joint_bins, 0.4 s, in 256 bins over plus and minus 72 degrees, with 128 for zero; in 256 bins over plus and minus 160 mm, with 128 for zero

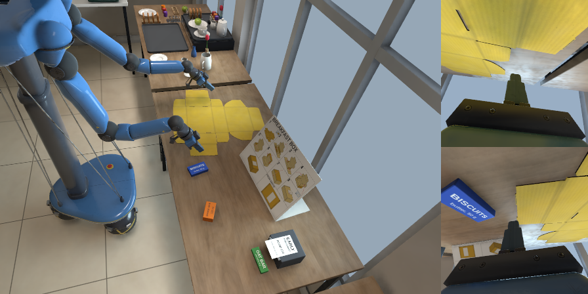R joints 11 11 96 2 -73 -9, 616 -317 844, 55 -8 -83, 7 100 -6, 0. L joints -2 38 50 7 -43 -10, 806 172 855, 71 -11 -70, 15 99 0, 0. Torso joints 658. Base. Camera 330 -1303 1971, 25 63 -73, 96 -28 9

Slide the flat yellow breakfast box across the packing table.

115 144 100 118 156 149 1 128 128 128 128 128 128 0 128 128 128 128
